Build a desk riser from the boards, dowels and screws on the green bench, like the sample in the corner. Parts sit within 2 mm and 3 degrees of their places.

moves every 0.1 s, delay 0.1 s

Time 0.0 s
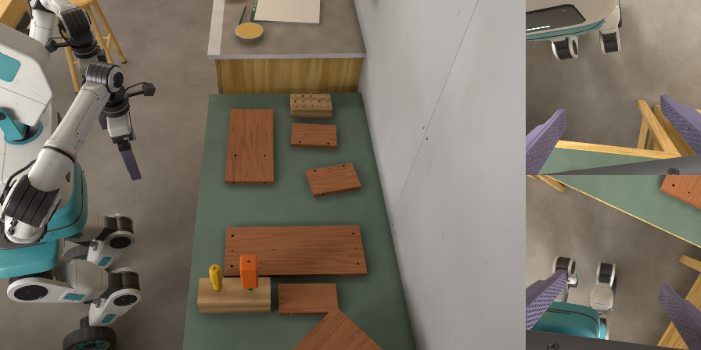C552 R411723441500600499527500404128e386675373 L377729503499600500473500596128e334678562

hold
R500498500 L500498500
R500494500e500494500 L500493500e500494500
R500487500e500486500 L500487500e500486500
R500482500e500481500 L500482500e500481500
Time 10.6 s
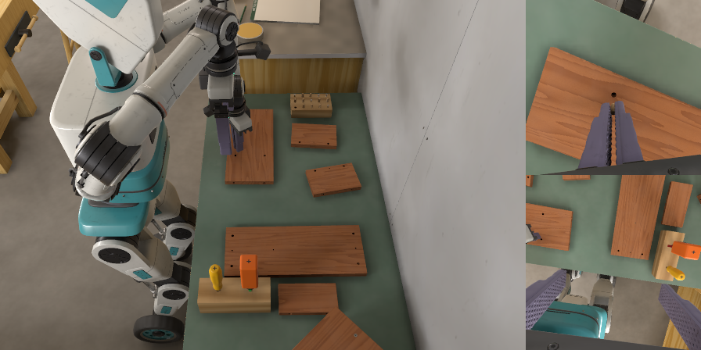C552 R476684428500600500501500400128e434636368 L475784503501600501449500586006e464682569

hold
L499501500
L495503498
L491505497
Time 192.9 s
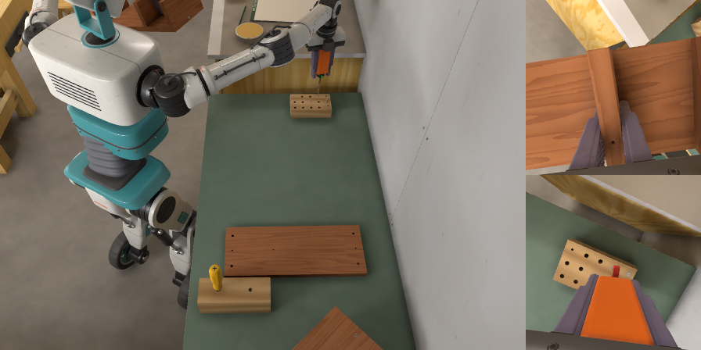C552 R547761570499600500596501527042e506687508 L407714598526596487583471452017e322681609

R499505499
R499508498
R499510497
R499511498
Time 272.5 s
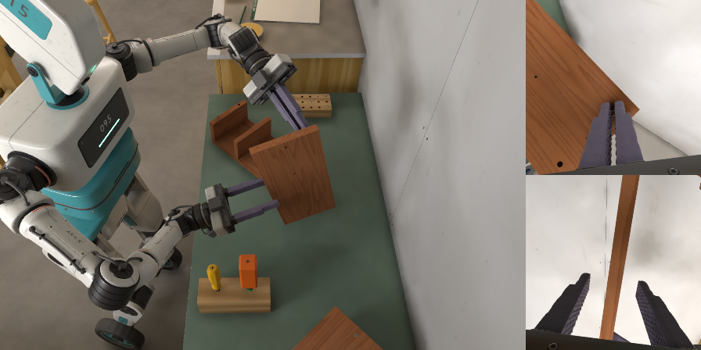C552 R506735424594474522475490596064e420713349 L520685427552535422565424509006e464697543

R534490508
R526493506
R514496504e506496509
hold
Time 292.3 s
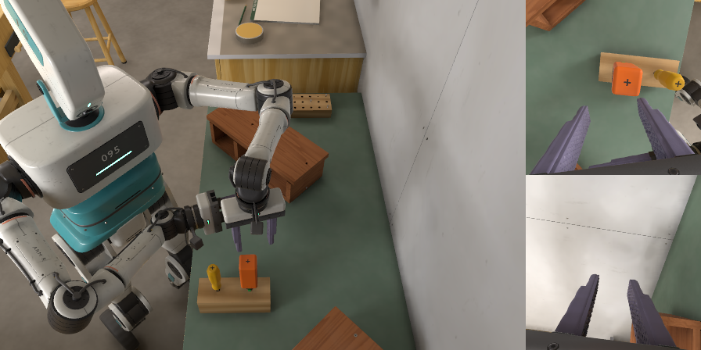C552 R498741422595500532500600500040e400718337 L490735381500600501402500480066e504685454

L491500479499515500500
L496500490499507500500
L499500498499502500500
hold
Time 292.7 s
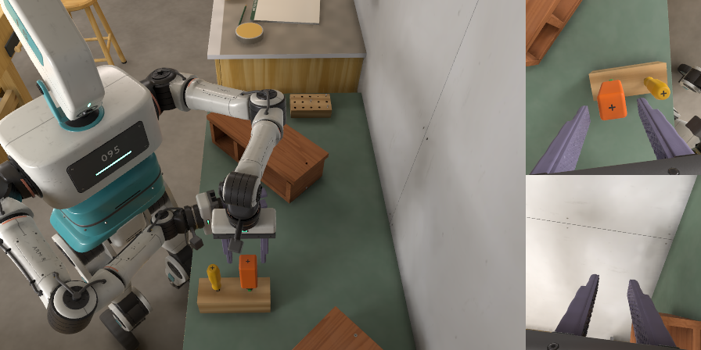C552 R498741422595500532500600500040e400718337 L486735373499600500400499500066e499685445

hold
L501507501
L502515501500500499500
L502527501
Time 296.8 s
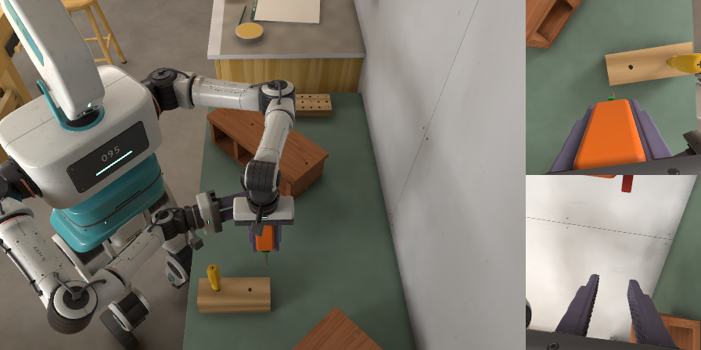C552 R498741422595500532500600500040e400718337 L500741387503600496400503500042e507690462

L541483552500500497500e503495551
L539485553500500496500e499495552
L538487555500500496500
L537489556501500497500
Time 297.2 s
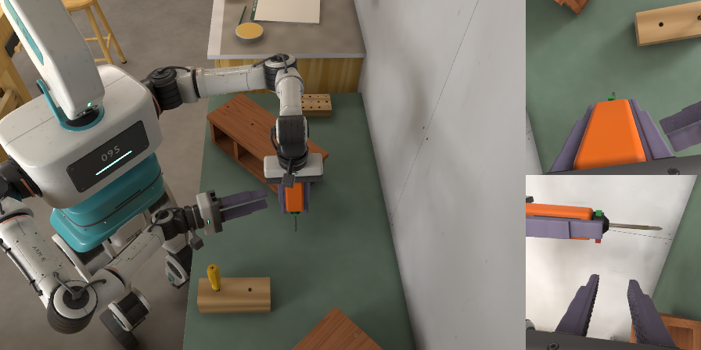C552 R498741422595500532500600500040e400718337 L518734410508599494400508500042e508688486

L536490558501500497500
L533492560501499497500
L530495561502499498500
L528497562503500498500
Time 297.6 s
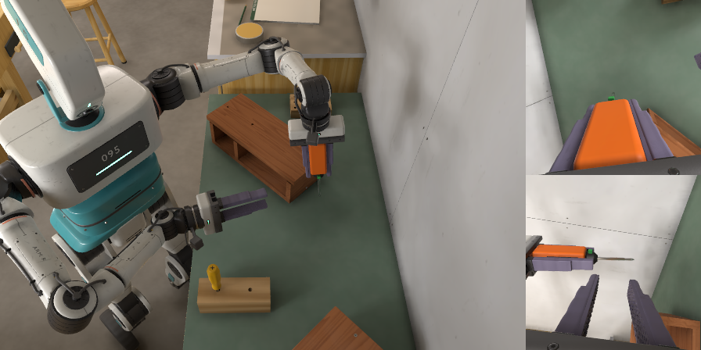C552 R498741422595500532500600500040e400718337 L534730436512599494401512500042e504690506

L526498563503500498500
L523498564503500498500
L520499565503499499500
L518499566503499500500
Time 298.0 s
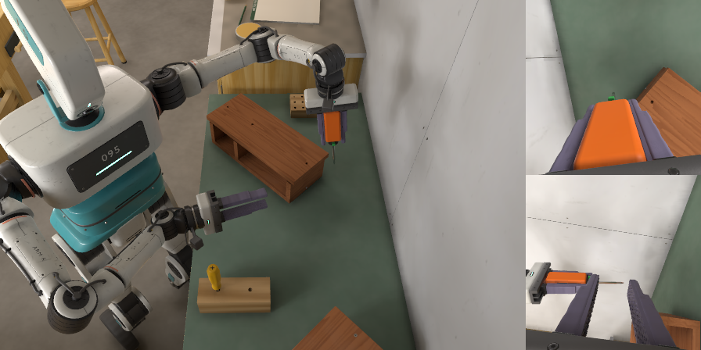C552 R498741422595500532500600500040e400718337 L546729464515599497401515500042e497693522

L516501566503500501500
L513502567503500501500
L510505567503500501500
L508508566502500502500
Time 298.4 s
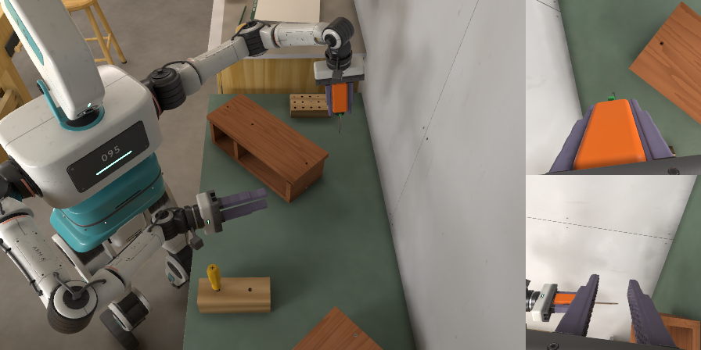C552 R498741422595500532500600500040e400718337 L553730493513599501401513500042e489696532

L506513565501500502500
L504518564501500503500
L502523562501500503500e490504510
L500527560501500504500e492504507
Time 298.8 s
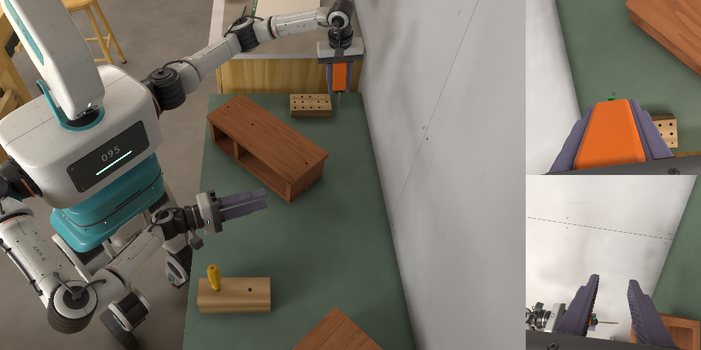C552 R498741422595500532500600500040e400718337 L556736523509600502400509500042e482697539

L499531559500500504500e496502504
L499534555499500504500e501500500
L499530546499500503500e506500496
L500522533500500502500
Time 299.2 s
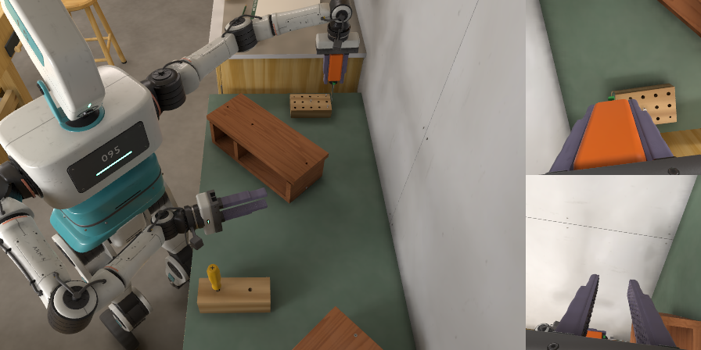C552 R498741422595500532500600500040e400718337 L555750549502600500400502500042e480698541

L501513519
L501504507
L501499500500500500500
hold
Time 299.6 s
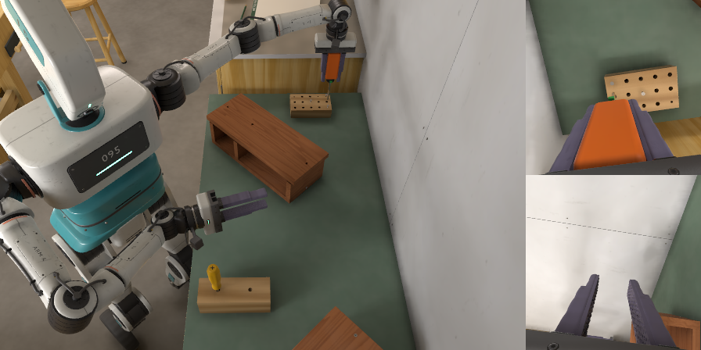C552 R498741422595500532500600500040e400718337 L555757559500600500400500500042e483698539

hold
hold
hold
L500501492
L500503487
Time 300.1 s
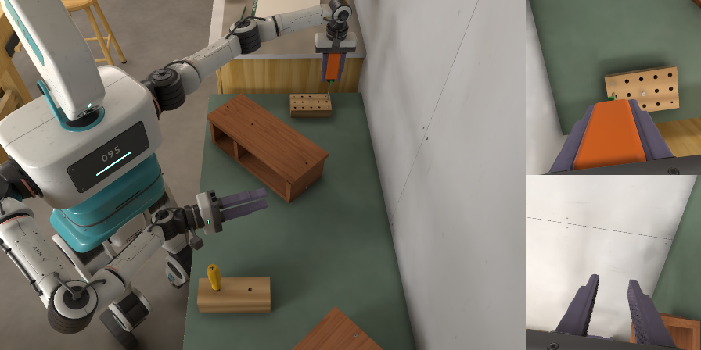C552 R498741422595500532500600500040e400718337 L555757558500600500400500500042e483698539

L499503491
L499503497
L500503500
L500503500
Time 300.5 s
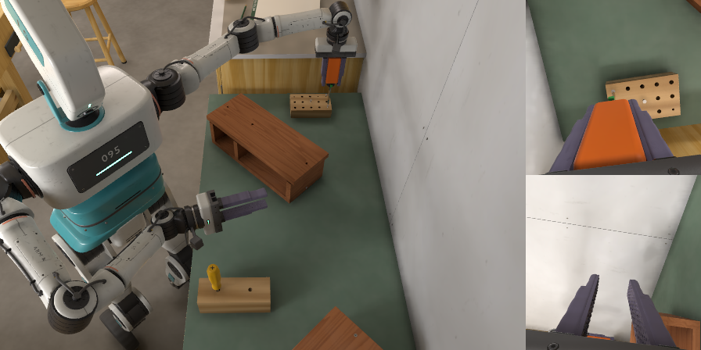C552 R498741422595500532500600500040e400718337 L555759555500600500400500500042e482698540

L500503500
L499503500
L499503500
L499503500
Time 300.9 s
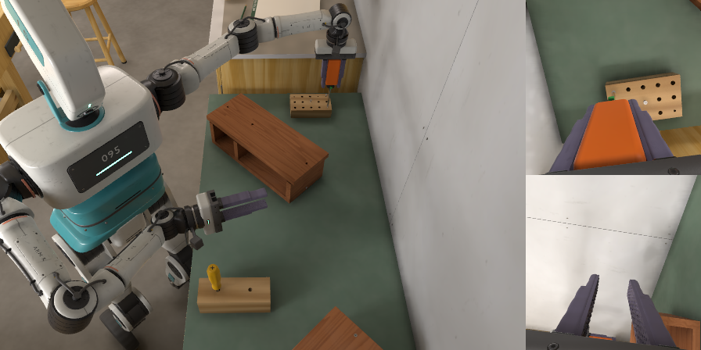C552 R498741422595500532500600500040e400718337 L555760555500600500400500500042e482698540

L500503501
L500504501500500501500
hold
hold
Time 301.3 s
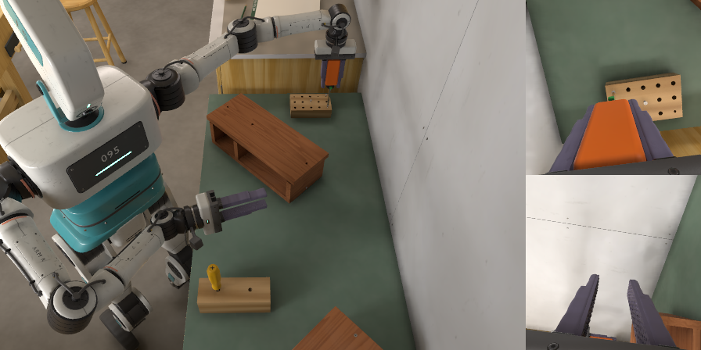C552 R498741421595500532500600500040e400718337 L555761555501600500400501500042e482698540

L500502500
L500500500
L500499500
L500498500
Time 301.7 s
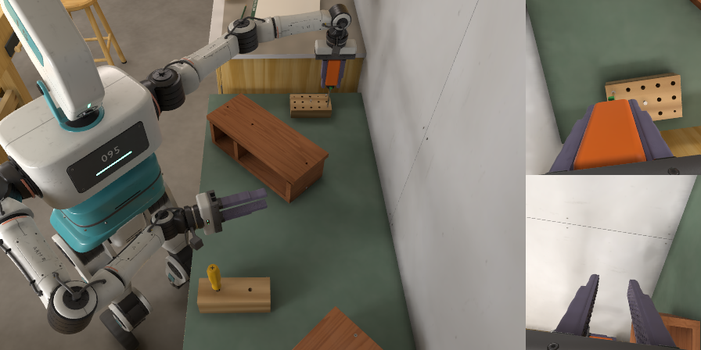C552 R498742422595500532500600500040e400718337 L555761555500600500400500500042e482698539

hold
hold
hold
L500497499
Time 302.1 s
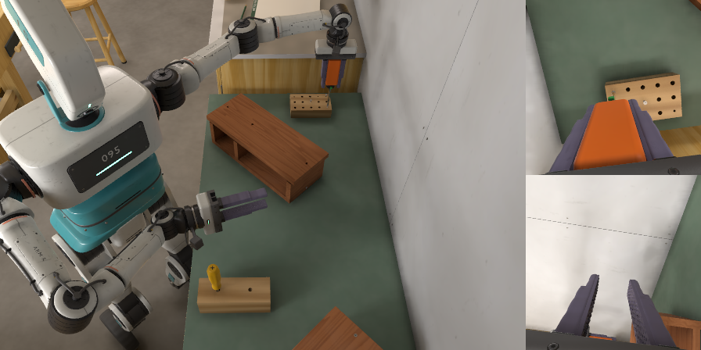C552 R498741422595500532500600500040e400718337 L555760555500600500400500500042e482698539

L500495499
L500494500
L500494500
L500492500
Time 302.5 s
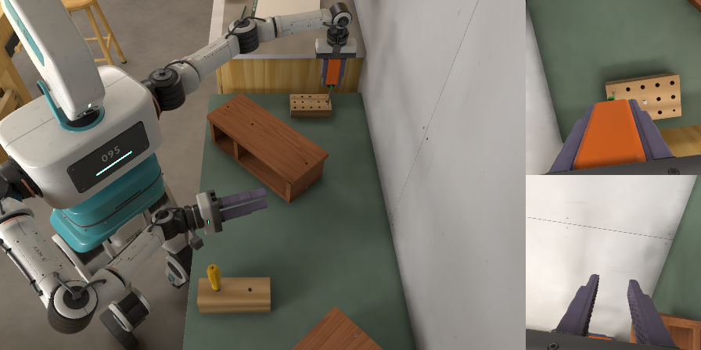C552 R498741422595500532500600500040e400718337 L555759555500600500400500500042e482698539

L500491500
L499490499
L499488499
L500486500
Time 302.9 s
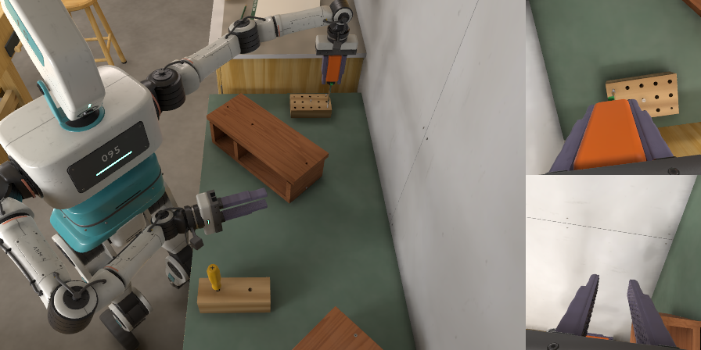C552 R498741422595500532500600500040e400718337 L555756555500600500400500500042e482698539

L500485500
L500483500
L500483500
L499489500
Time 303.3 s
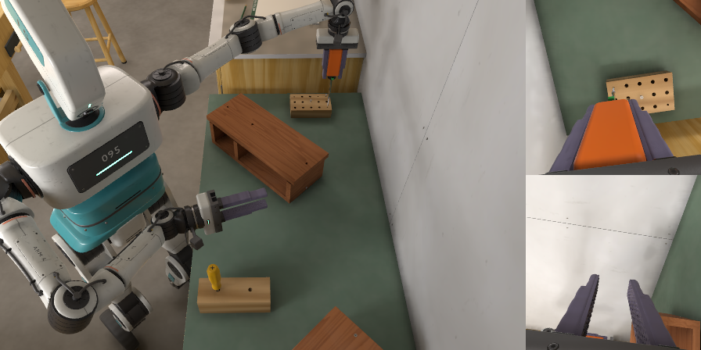C552 R498741422595500532500600500040e400718337 L555749555500600500400500500042e484697538

hold
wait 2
L500499499
L500498499
L502493498500501499500
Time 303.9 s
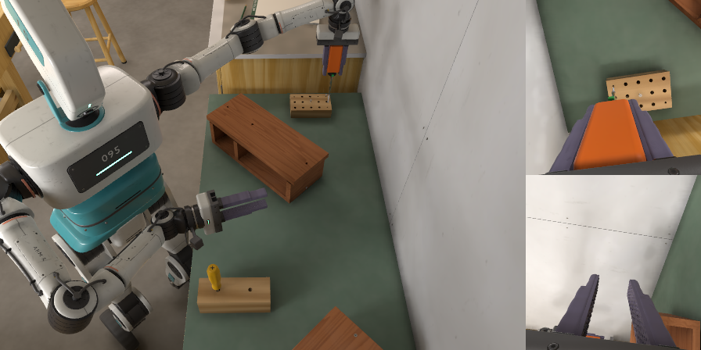C552 R498741422595500532500600500040e400718337 L555747555500600500400500500042e484697537

L504485496501504499500
L510473489502510498500
L517464480503516496500
L522461469504522494500
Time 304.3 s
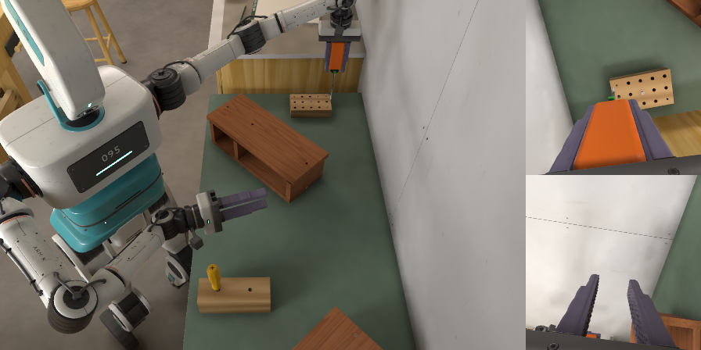C552 R498741422595500532500600500040e400718337 L557740553502600501400502508042e487696535

L523463460505526494500
L518472451505527495500
L510482444504527497500
L498490441502527499500
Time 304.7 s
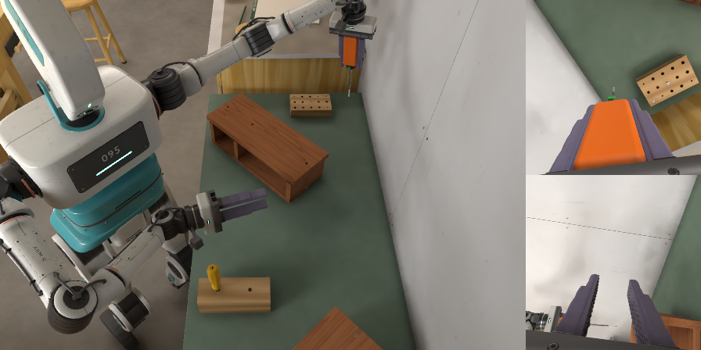C552 R498741422595500532500600500040e400718337 L567725532512599505413508549042e493694527

L488496439501527501500
L479499440501526502500
Re501500500 L472500443500525504500e496497505
L469501450499523505500e495493504
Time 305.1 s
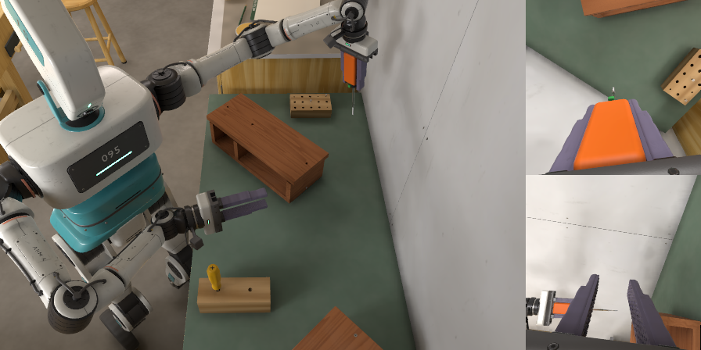C552 R498741422595500532500600500040e400718337 L563723509514599504436506577042e493695528

Re501499500 L467501452499523505500e497492503
L464501454500522505500e498492500
L459499453500524506500e500492498
L457501455500524507500e502492496
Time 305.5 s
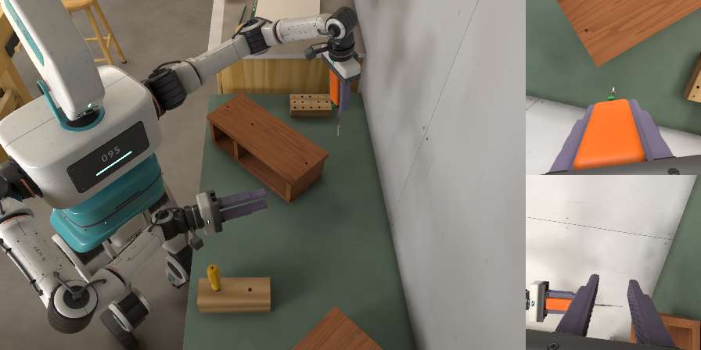C552 R498742422595500532500600500040e400717337 L549724488509600501465502594042e491692529

L460504461500521507500
L470506471499516505500
L482506483499509503500
L491505493499504502500
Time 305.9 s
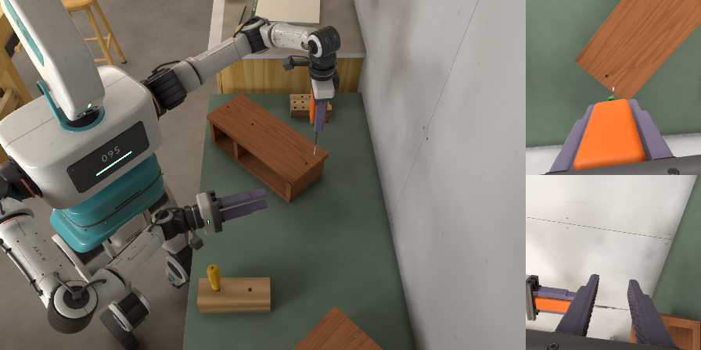C552 R498741422595500532500600500040e400717337 L533725472502600501497499600042e493689527

L497502498
hold
hold
L496501499500499501500
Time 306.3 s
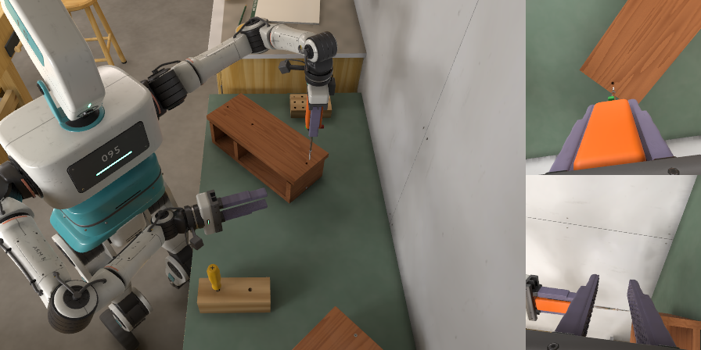C552 R498741422595500532500600500040e400717337 L531727470500600500501500600042e493690527

L494502499
L496503500
L498503500
L499503500
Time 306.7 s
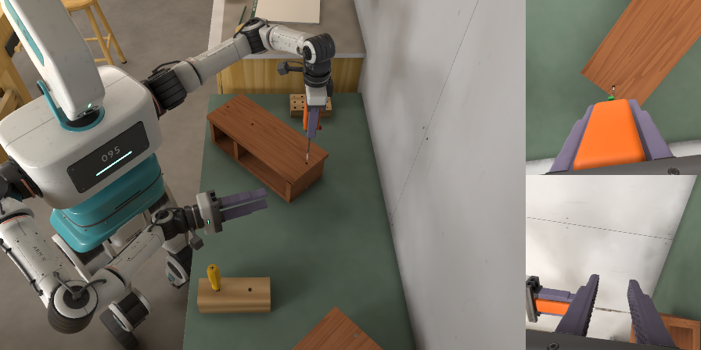C552 R498741422595500532500600500040e400717337 L529728470499600500500500600042e492690528

L500504500
L500504500
L500505500
L500505500
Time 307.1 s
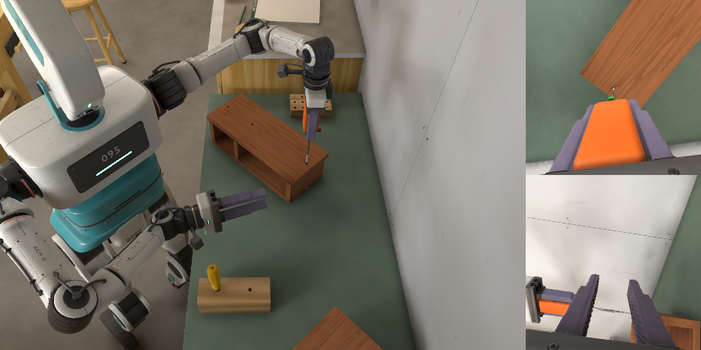C552 R498741422595500532500600500040e400717337 L529730470499600500500500600042e492691528

L500504500
hold
L499500500
hold
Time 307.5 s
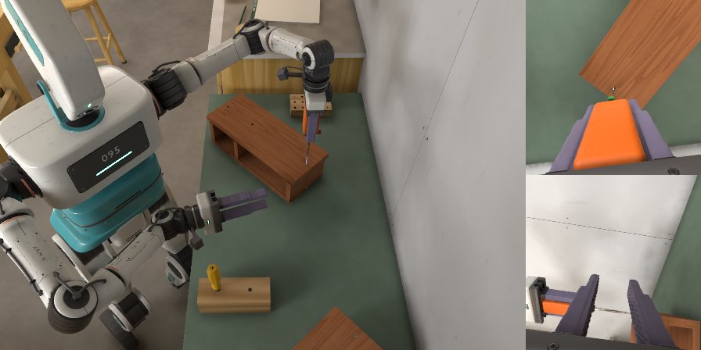C552 R498741422595500532500600500040e400717337 L529732470499600500500500600042e492692529

hold
L500502499
L500506499
L500508500
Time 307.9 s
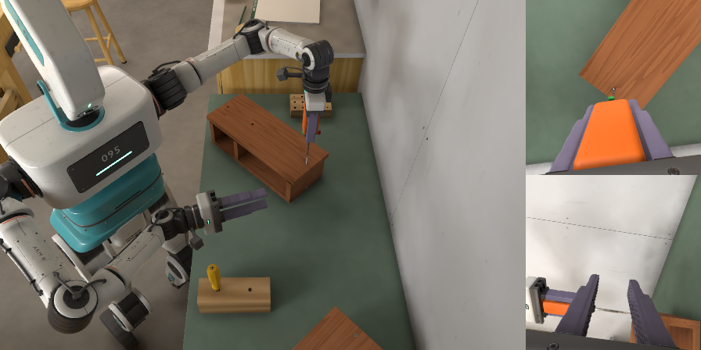C552 R498741422595500532500600500040e400717337 L529733470499600500500500600042e492692529

L500508501
L500507501
L499506500500500501500
L499505500
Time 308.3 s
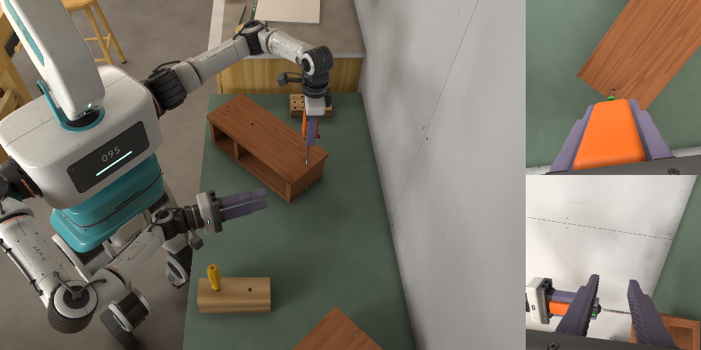C552 R498741422595500532500600500040e400717337 L529737470499600500500500600042e491693530

L499505501
hold
L499505501
hold
